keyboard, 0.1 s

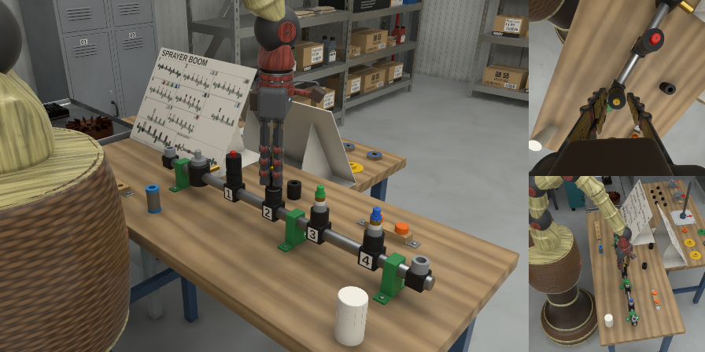R 20 412 880, -1 100 0, 21 0 98, 42. Base. Camera 558, 0 43 90, 100 0 0

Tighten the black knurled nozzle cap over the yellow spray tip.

> r1 x40
